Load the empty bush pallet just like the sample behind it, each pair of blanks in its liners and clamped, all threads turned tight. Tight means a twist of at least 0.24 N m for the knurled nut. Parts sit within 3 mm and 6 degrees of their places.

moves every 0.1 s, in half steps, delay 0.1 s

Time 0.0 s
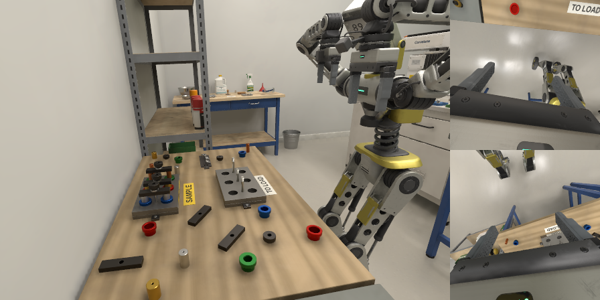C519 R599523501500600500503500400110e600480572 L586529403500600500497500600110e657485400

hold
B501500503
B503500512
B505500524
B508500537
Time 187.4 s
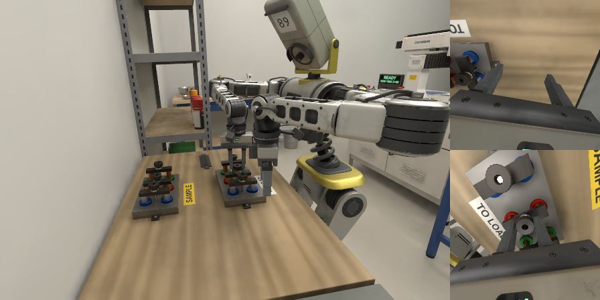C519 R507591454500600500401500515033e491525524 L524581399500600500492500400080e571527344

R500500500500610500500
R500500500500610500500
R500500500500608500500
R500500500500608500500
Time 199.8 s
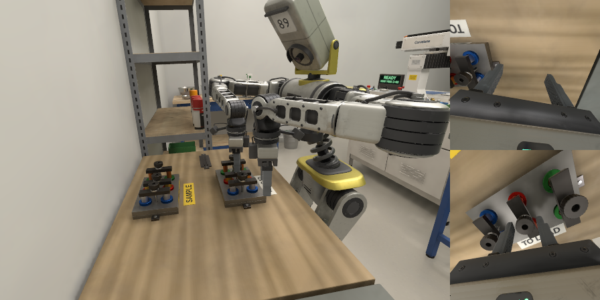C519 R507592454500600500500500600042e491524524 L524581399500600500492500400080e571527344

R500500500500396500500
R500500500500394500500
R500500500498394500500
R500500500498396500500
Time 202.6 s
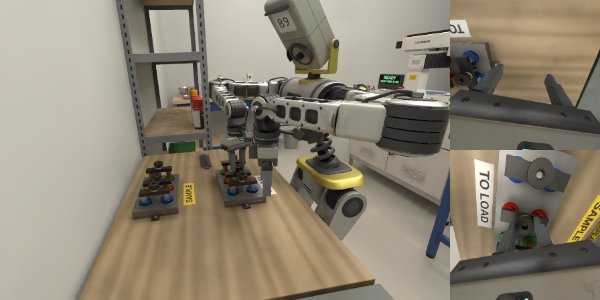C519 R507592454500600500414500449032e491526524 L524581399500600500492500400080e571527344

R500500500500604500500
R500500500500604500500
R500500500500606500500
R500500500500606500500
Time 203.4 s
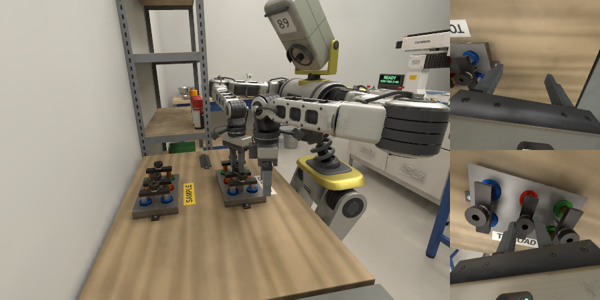C519 R507592454500600500448500585032e491525524 L524581399500600500492500400080e571527344

R500500500500606500500e501492496
R500500500500606500500
R500500500500604500500
R500500500500604500500
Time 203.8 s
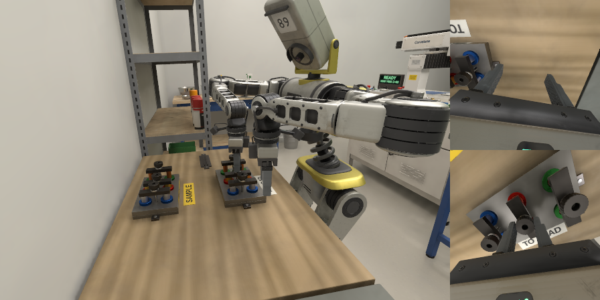C519 R507592454500600500522500598032e491524523 L524581399500600500492500400080e571527344

R500500500500598500500
R500500500500564500500
hold
hold
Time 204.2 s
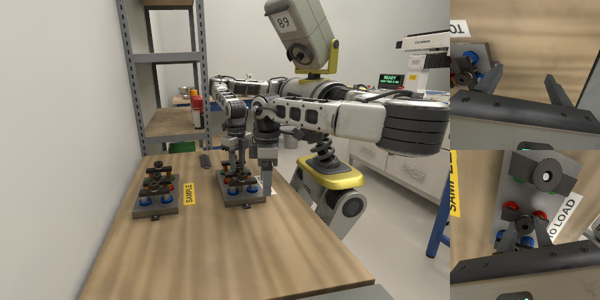C519 R507592454500600500577500564032e491523523 L524581399500600500492500400080e571527344

hold
R500500500500456500510
R500500500500414500500
R500500500500396500500e500496502
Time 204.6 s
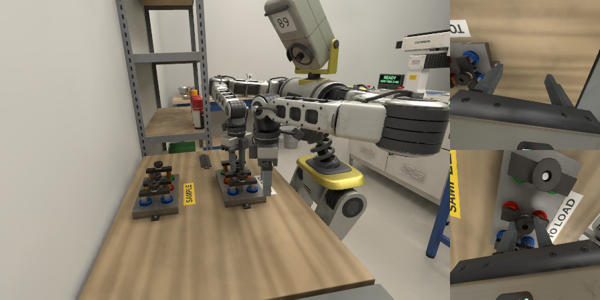C519 R507592454500600500570500572042e491524523 L524581399500600500492500400080e571527344

R500500500500396500500
R500500500500394500500
R500500500500394500500
R500500500500396500500
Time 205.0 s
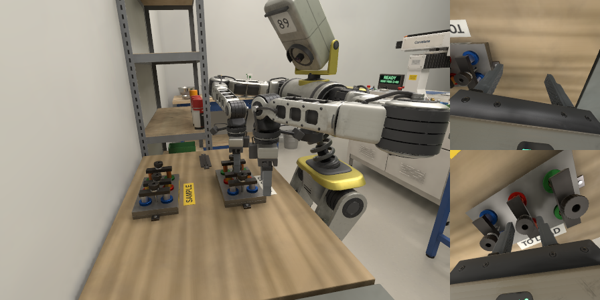C519 R507592454500600500500500600042e491524523 L524581399500600500492500400080e571527344

R500500500500396500500
R500500500500394500500
R500500500500394500500
R500500500500396500500
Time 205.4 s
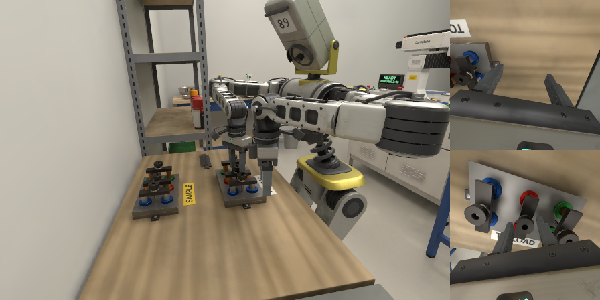C519 R507592454500600500430500571042e491525524 L524581399500600500492500400080e571527344

R500500500500396500500
R500500500500394500500e500498500
R500500500500394500500
R500500500500396500500
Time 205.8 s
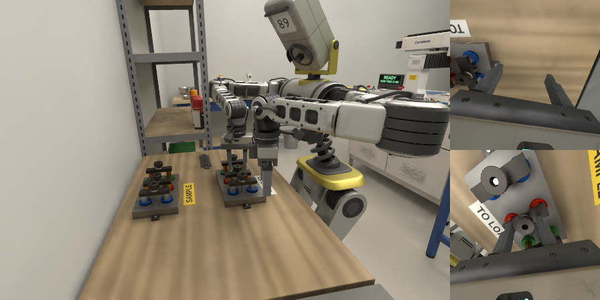C519 R507592454500600500400500501042e491526524 L524581399500600500492500400080e571527344

R500502500500396500500
R500500500500396500500
R500500500500394500500
R500500500500394500500
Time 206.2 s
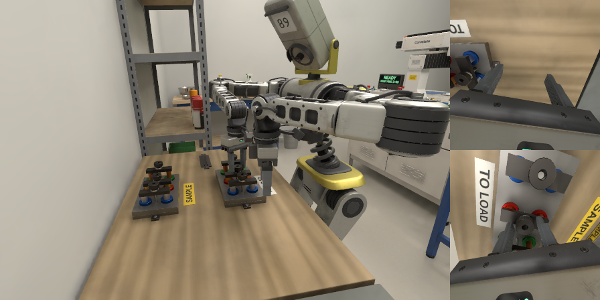C519 R507592454500600500427500431042e491527524 L524581399500600500492500400080e571527344

R500500500500396500500
R500500500500396500500
R500500500500394500500
R500500500500394500500
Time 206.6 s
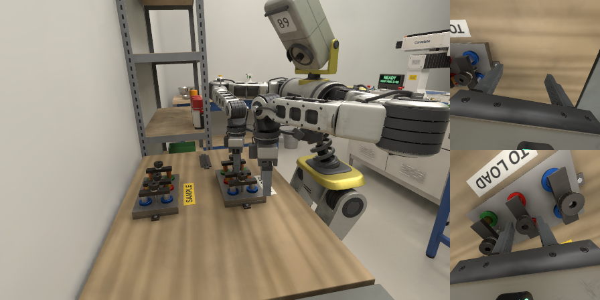C519 R507592454500600500496500400042e491527524 L524581399500600500492500400080e571527344

R500500500502410500460e501492496
R500500500502482500460
R500500500500558500460
R500500500500598500500
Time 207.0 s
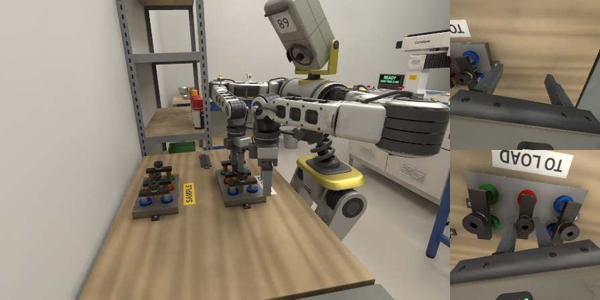C519 R507592454500600500547500412033e491527524 L524581399500600500492500400080e571527344

R500500500500606500500
R500500500500606500500
R500500500500606500500
R500500500500604500500
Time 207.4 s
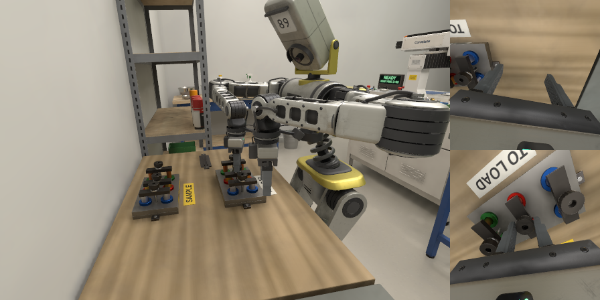C519 R507592454500600500475500403033e491527524 L524581399500600500492500400080e571527344

R500500500500604500500
R500500500500606500500
R500500500500606500500
R500500500500606500500
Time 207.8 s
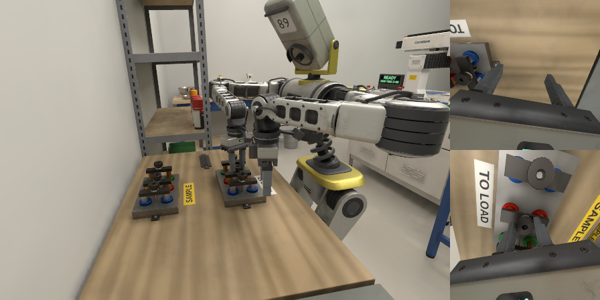C519 R507592454500600500414500449033e491527524 L524581399500600500492500400080e571527344

R500500500500606500500e500494500
R500500500500604500500
R500500500500604500500
R500500500500606500500
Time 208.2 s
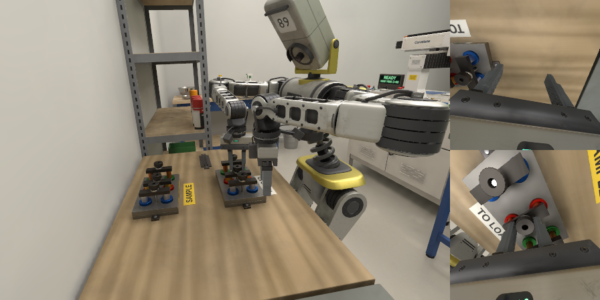C519 R507592454500600500403500524033e491526524 L524581399500600500492500400080e571527344

R500500500500606500500
R500500500500604500500e501490498
R500500500500604500500
R500500500500606500500
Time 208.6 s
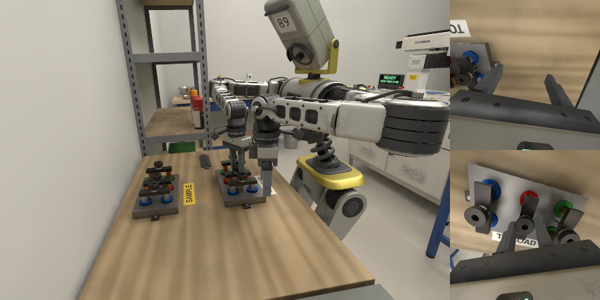C519 R507592454500600500447500585033e491525524 L524581399500600500492500400080e571527344

R500500500500606500500
R500500500500606500500
R500500500500606500500
R500500500500604500500
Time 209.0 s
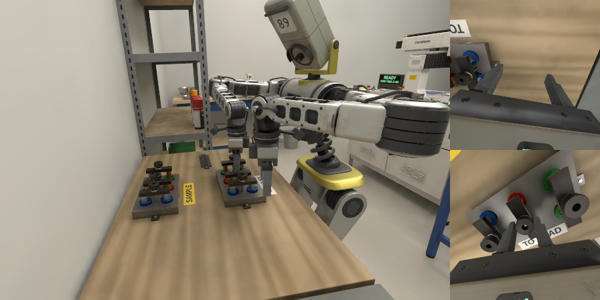C519 R507592454500600500522500598033e491524524 L524581399500600500492500400080e571527344

R500500500500598500500
R500500500500562500500
R500500500500524500500
hold
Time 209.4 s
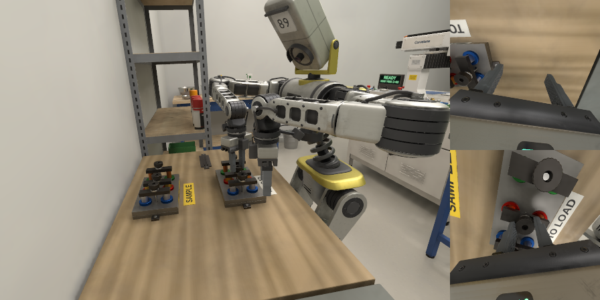C519 R507592454500600500577500564033e491524523 L524581399500600500492500400080e571527344

hold
R500500500500456500510
R500500500500412500509
R500500500500396500500e500500500
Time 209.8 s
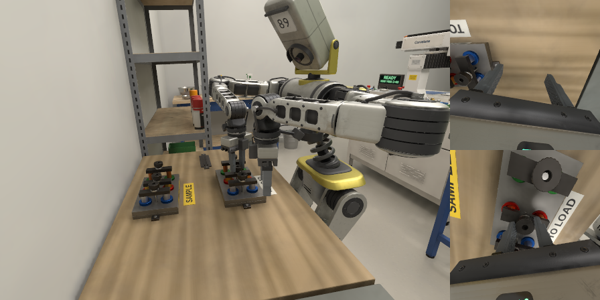C519 R507592454500600500570500572043e491524524 L524581399500600500492500400080e571527344

R500500500500396500500
R500500500500394500500
R500500500500394500500
R500500500500396500500
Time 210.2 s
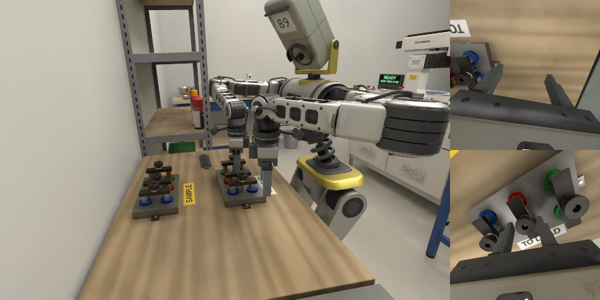C519 R507593454500600500500500600042e491525524 L524581399500600500492500400080e571527344

R500500500500396500500
R500500500500394500500
R500500500500394500500
R500500500500396500500e500498500
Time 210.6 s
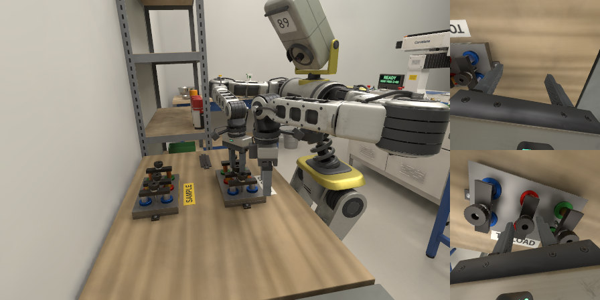C519 R507592454500600500430500571042e491526524 L524581399500600500492500400080e571527344

R500500500500396500500
R500500500500394500500
R500500500500394500500
R500500500500396500500
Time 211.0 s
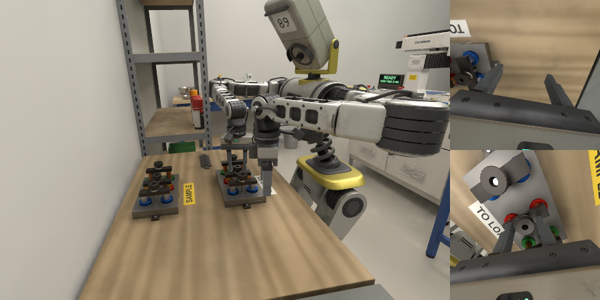C519 R507592454500600500400500501042e491526524 L524581399500600500492500400080e571527344

R500500500500396500500
R500500500500394500500
R500500500500394500500
R500500500500394500500
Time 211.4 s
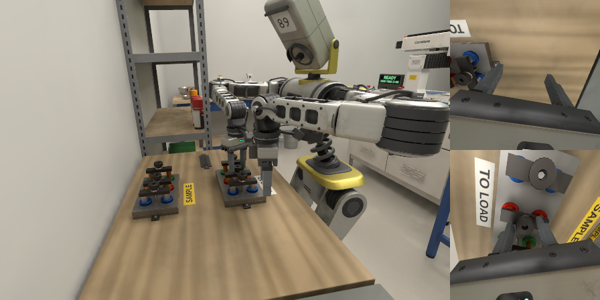C519 R507592454500600500428500431042e491527524 L524581399500600500492500400080e571527344

R500500500500396500500
R500500500500396500500e500498500
R500500500500394500500
R500500500500394500500
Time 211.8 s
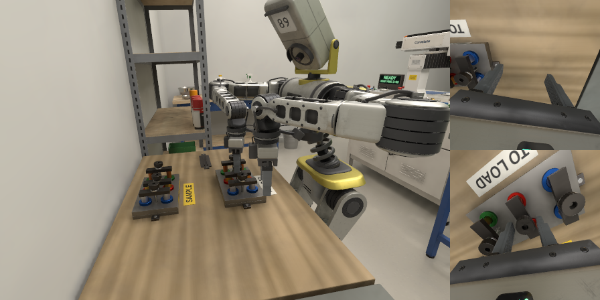C519 R507592454500600500497500400042e491527524 L524581399500600500492500400080e571527344

R500502500500410500460
R500500500500484500460
R500500500500564500460
R500500500500604500500
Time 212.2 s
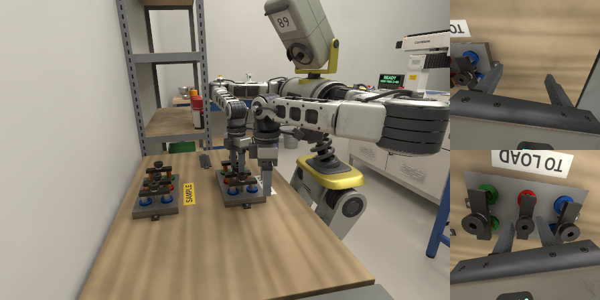C519 R507593454500600500547500412042e490528524 L524581399500600500492500400080e571527344

R500500500500612500500e501494496
R500500500500612500467
R500500500500612500500
R500500500500612500500
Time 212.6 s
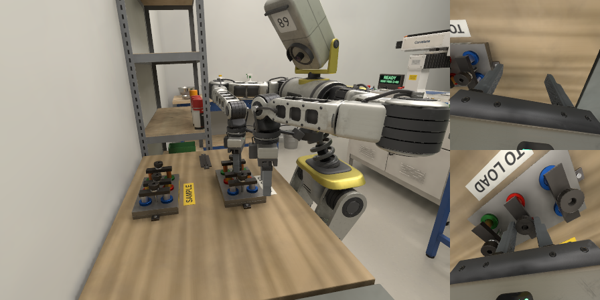C519 R507593454500600500470500405033e491527524 L524581399500600500492500400080e571527344

R500500500500610500500e500496500
R500500500500610500500
R500500500500612500500
R500500500500612500500
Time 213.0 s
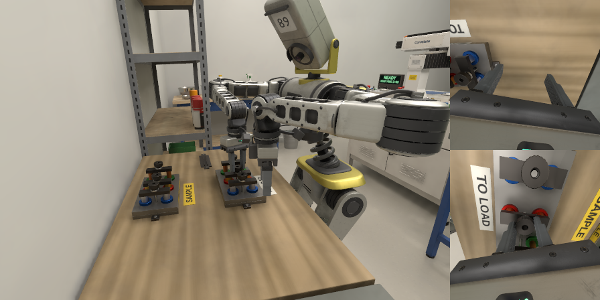C519 R507593454500600500410500457033e491527524 L524581399500600500492500400080e571527344

R500500500500612500500e500490502
R500500500500612500500
R500500500500612500500
R500500500500612500500
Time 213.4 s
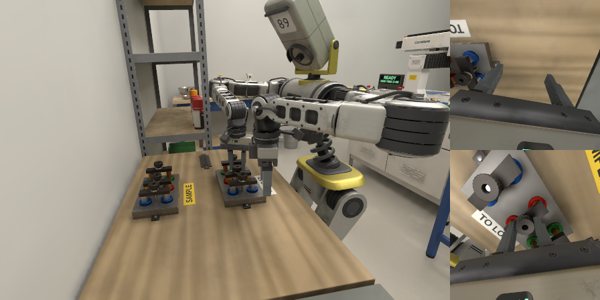C519 R507593454500600500407500537033e491525523 L524581399500600500492500400080e571527344

R500500500500612500500
R500500500498614500500
R500500500500606500500
R500500500500568500500
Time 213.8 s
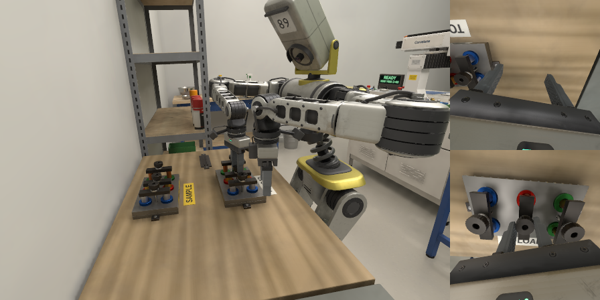C519 R507593454500600500464500593033e491525524 L524581399500600500492500400080e571527344

hold
hold
R500500500500502500500
R500500500500506500500
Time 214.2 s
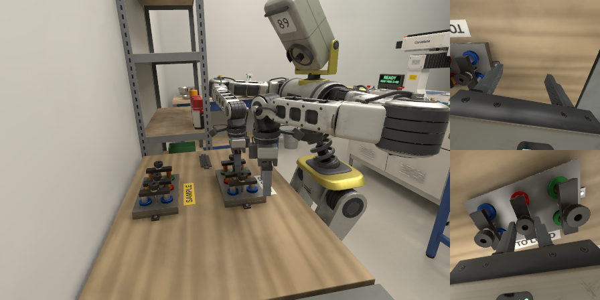C519 R507593454500600500492500600033e491525524 L524581399500600500492500400080e571527344

R500500500500530500500
R500500500500554500500
R500500500500566500500
R500500500500564500500
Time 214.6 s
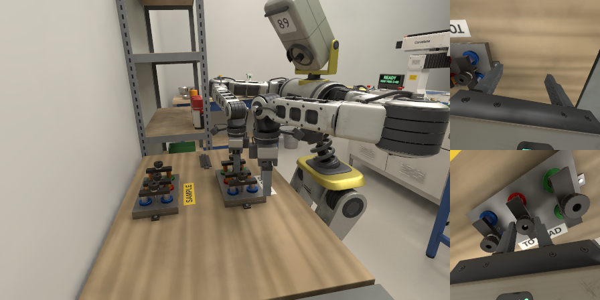C519 R507593454500600500519500598033e491525524 L524581399500600500492500400080e571527344

R500500500500546500500
R498500500500528500511
hold
R500498500500504500500
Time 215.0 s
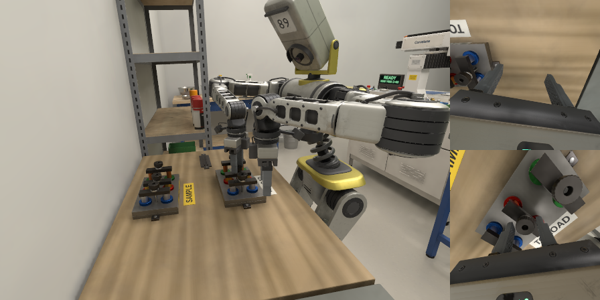C519 R507593454500600500546500589045e491525524 L524581399500600500492500400080e571527344

hold
hold
hold
R500482500
R497464505
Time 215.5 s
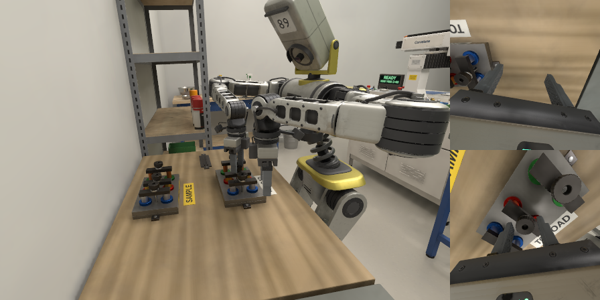C519 R507592454500600500546500589045e491525524 L524581399500600500492500400080e571527344

R476454529e503468538
R452456555
R436466574
R428478584500500500535
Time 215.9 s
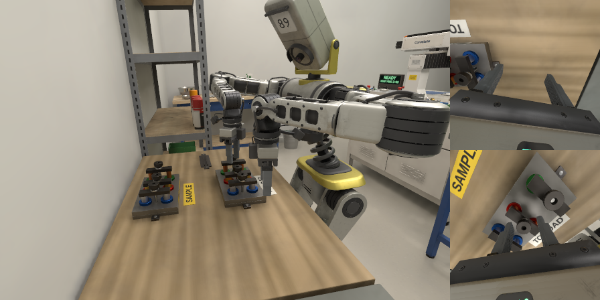C519 R502584460500600500546500589045e492519531 L524581399500600500492500400080e571527344

R424488589
R424492589
R423494587
R426496585
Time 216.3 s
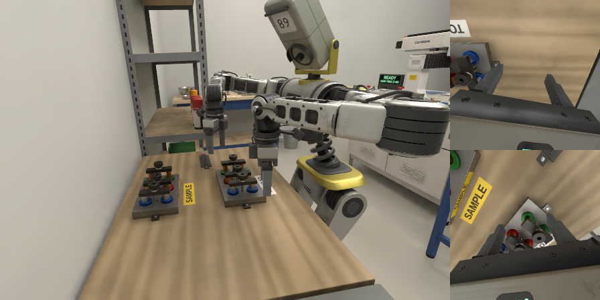C519 R486580479500600499546501589080e495520550 L524581399500600500492500400080e571527344

R435500576
R446504563
R461508543
R478510526
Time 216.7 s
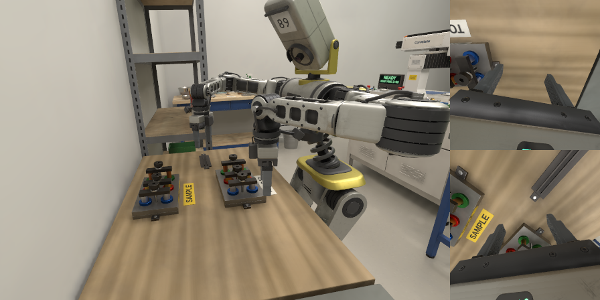C519 R472580495500600499546500589080e500522562 L524581399500600500492500400080e571527344

R490508511
R497502503
hold
hold
